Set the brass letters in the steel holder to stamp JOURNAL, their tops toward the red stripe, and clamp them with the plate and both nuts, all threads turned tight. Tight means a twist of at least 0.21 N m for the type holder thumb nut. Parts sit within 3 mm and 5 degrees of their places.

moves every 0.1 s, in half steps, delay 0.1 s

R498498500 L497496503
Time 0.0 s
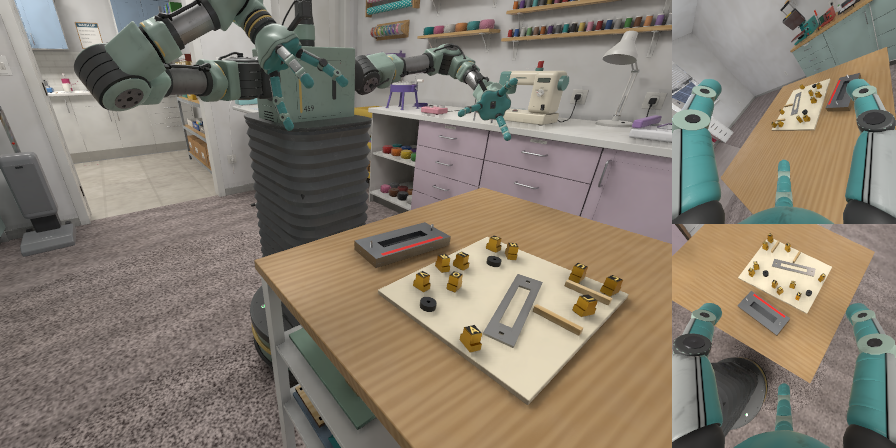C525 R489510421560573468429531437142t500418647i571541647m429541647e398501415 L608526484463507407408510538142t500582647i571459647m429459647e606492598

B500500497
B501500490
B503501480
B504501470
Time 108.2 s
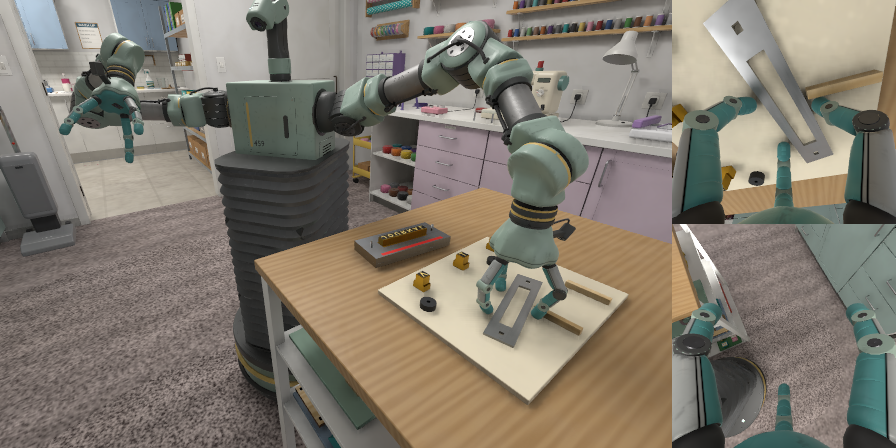C525 R375533435508573432408531522142t500418647i571541647m429541647e318524506 L574588362500600500577500436070t500544646i538479646m463479646e566493422

Lt500488500i490505500m510506500
Lt500488500i490505500m510506500
L501500504500500498500t500502500i490505500m510506500
Lt500498499i499501499m502501499
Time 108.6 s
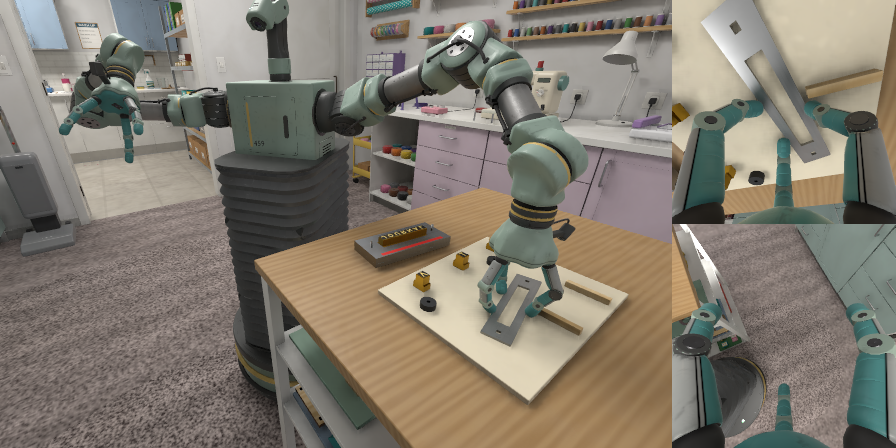C525 R375533435508573432408531522142t500418647i571541647m429541647e318524506 L574588362500600500577500436053t500535647i529483646m470482647e566493422

Lt500494498i496503498m505504498
L503502503
L502502502t500493499i496503499m505504498
L500504502t500494499i496504499m506505498
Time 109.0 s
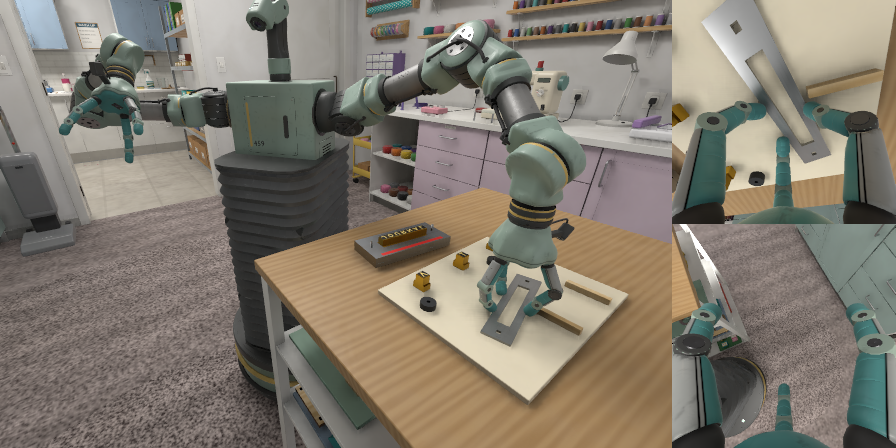C525 R375533435508573432408531522142t500418647i571541647m429541647e318524506 L574588362500600500577499436048t500533646i526484645m473483646e565493422

L500506502t500494499i495504499m506506498
Lt500495499i494505498m507506498
L503508503
L503504503t500493498i493506497m507507497
L503498503t500492498i493507497m507508497
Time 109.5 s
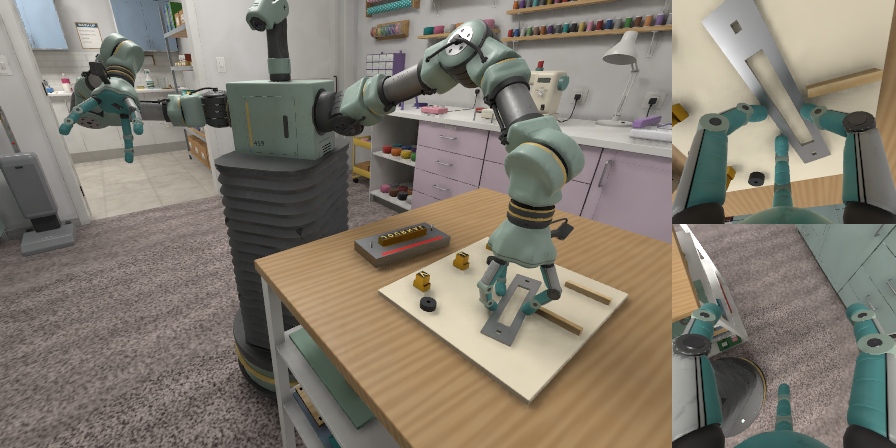C525 R375533435508573432408531522142t500418647i571541647m429541647e318524506 L573588362501600499577499436042t500530645i523484645m477483645e565493422

L503494503
L503488503
L500484502
L498480502
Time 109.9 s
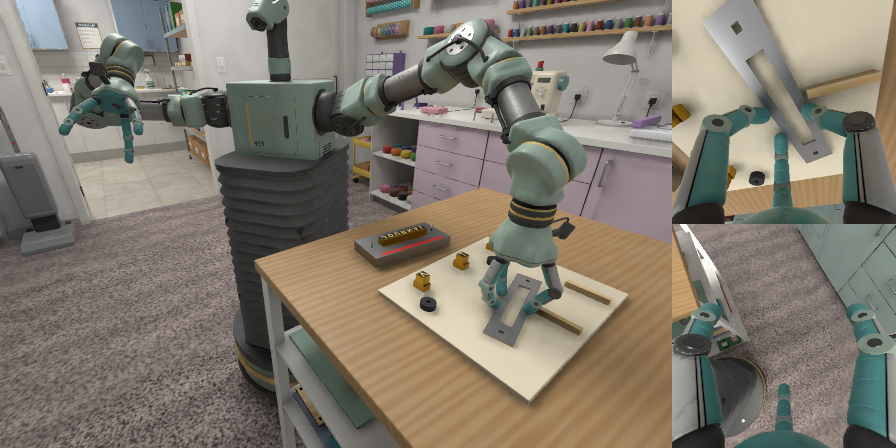C525 R375533435508573432408531522142t500418647i571541647m429541647e318524506 L574588362501600500577500436038t500531646i520485644m481485644e565493422

L498480502
L498484502
L498488502
L498490502
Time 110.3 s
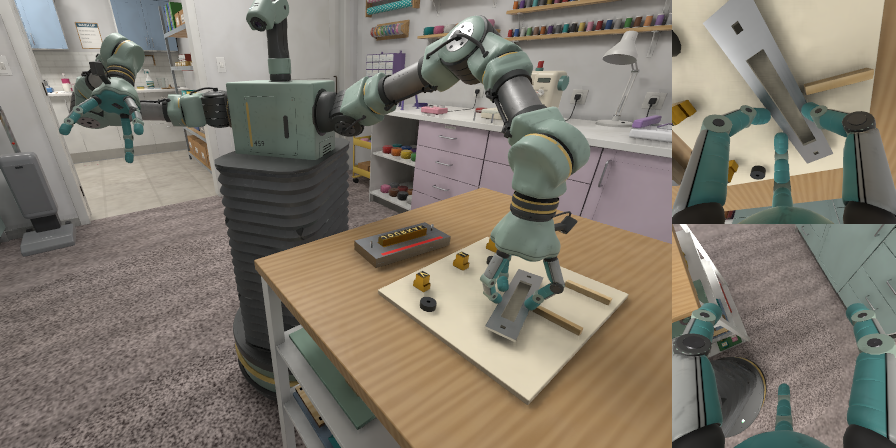C525 R375533435508573432408531522142t500418647i571541647m429541647e318524506 L574585362500600500577500436037t500531646i519485644m481485644e565491423

hold
hold
hold
L500476502
L497456505
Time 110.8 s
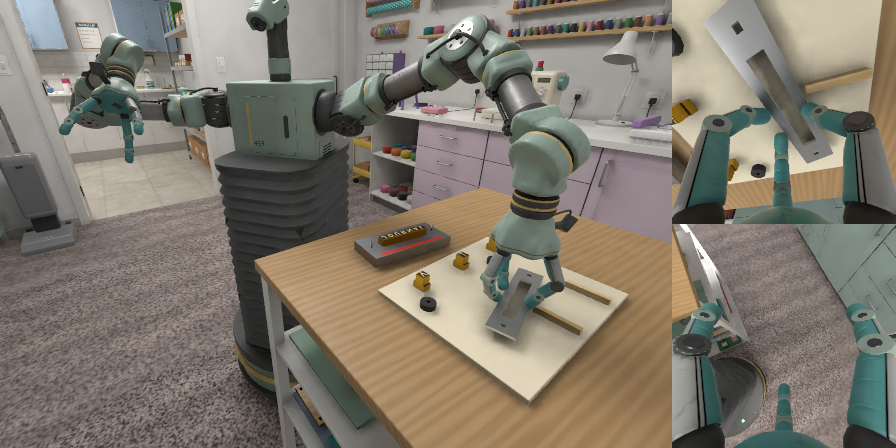C525 R375533435508573432408531522142t500418647i571541647m429541647e318524506 L574585362500600500577500436037t500531646i519485644m481485644e565491423

L485440524500504500500
L470440548500508500500
L456456569500512500500
L448476581500516498500
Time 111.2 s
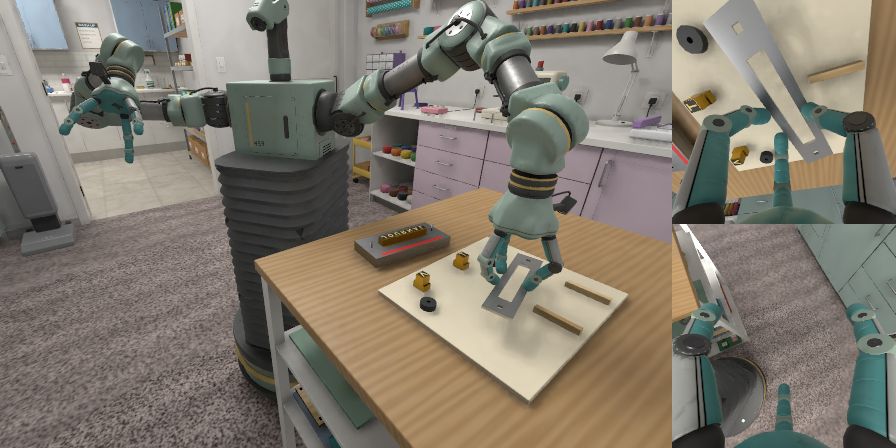C525 R375533435508573432408531522142t500418647i571541647m429541647e318524506 L571576365500600500576500434037t500531646i519485644m481485644e565484428

L443492586500518498500
L441498587500518498500
L442498589500516500500
L442498589500516500500
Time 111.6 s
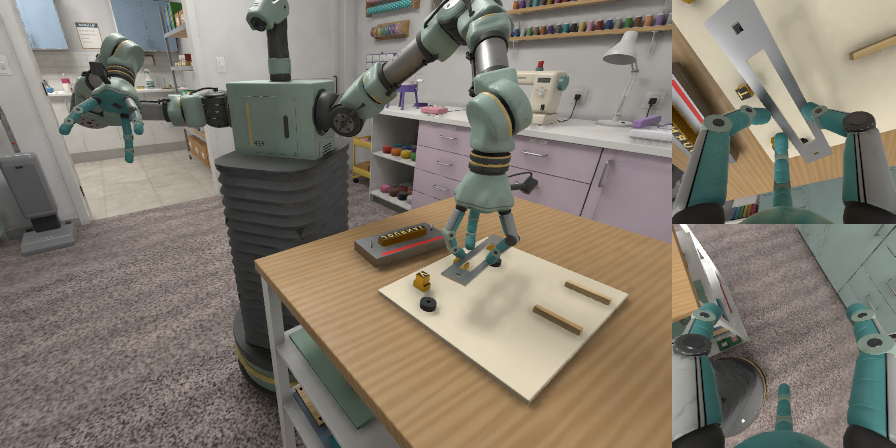C525 R375533435508573432408531522142t500418647i571541647m429541647e318524506 L561574380501600499568498427037t500531646i519485644m481485644e566473438

L442496589500516500500e505472542
L442496589500518498500e520486545
L442498589500518498500e528496543
L444498588500518498500e522498536
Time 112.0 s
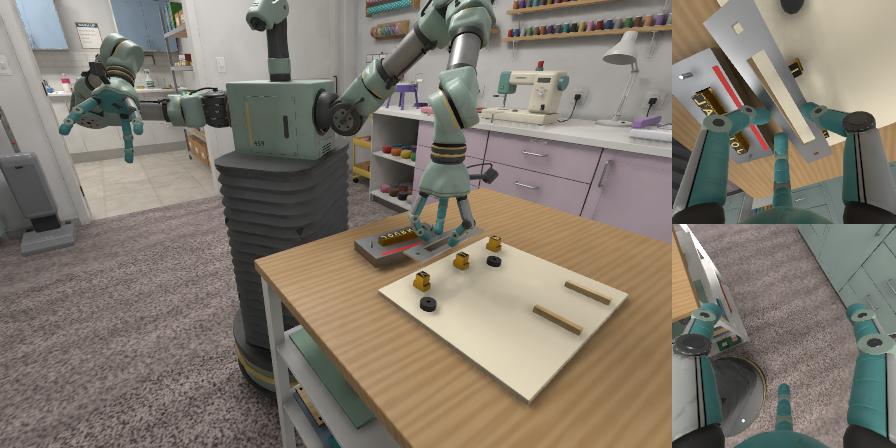C525 R375533435508573432408531522142t500418647i571541647m429541647e318524506 L550573397502600498560497420037t500531646i519485644m481485644e566466447

L443500586500516500500e521504530
L444502582500516500500e513500520
L454514570500514500500
L468522550500510500500
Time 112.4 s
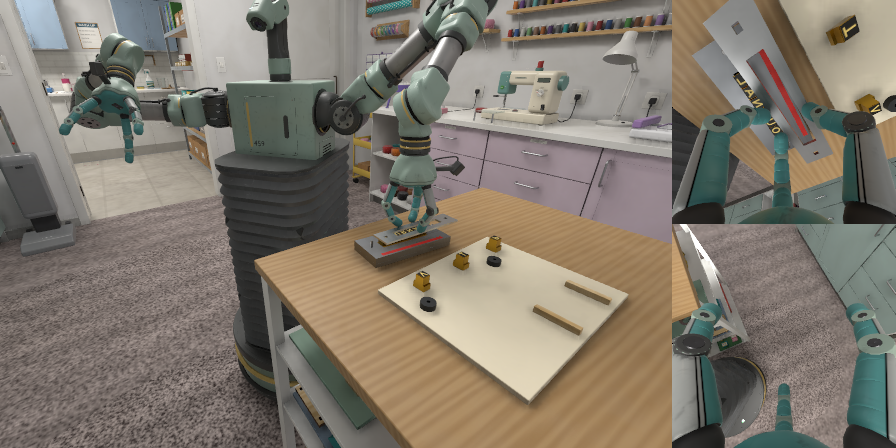C525 R375533435508573432408531522142t500418647i571541647m429541647e318524506 L539574412503600497550496414037t500531646i519485644m481485644e570466453

L482524529
L493518514500502500500
L499510504
hold
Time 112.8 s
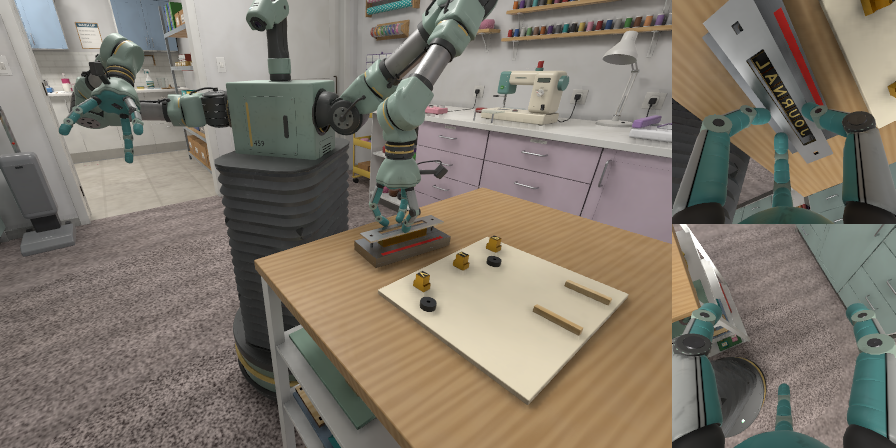C525 R375533435508573432408531522142t500418647i571541647m429541647e318524506 L535578419503600497546496412037t500531646i519485644m481485644e569467451

hold
hold
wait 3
L502498500
hold
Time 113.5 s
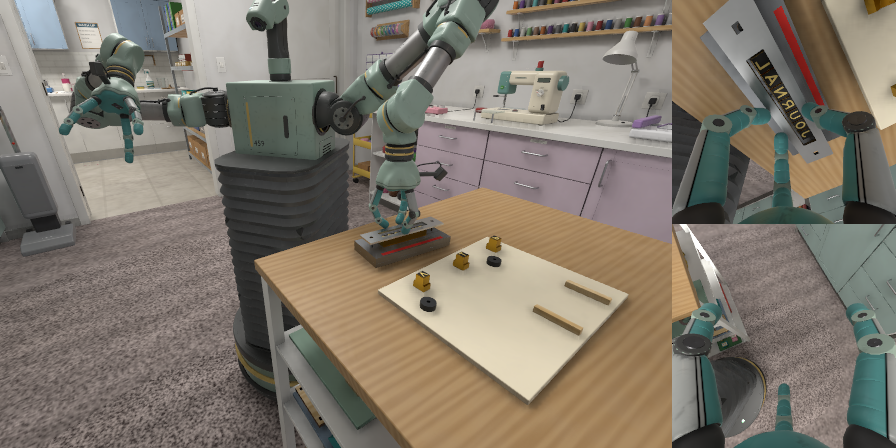C525 R375533435508573432408531522142t500418647i571541647m429541647e318524506 L535579419503600497546496411037t500531646i519485644m481485644e569467450

hold
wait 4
L501498504
L503500505502500502500
L503502505
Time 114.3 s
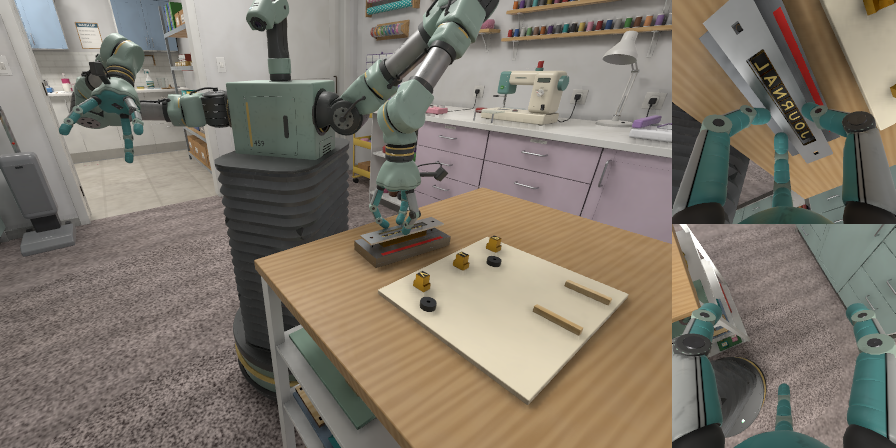C525 R375533435508573432408531522142t500418647i571541647m429541647e318524506 L535579419503600497546496411037t500531646i519485644m481485644e569467450

L503502503
L500502502
L500502502
L500504502
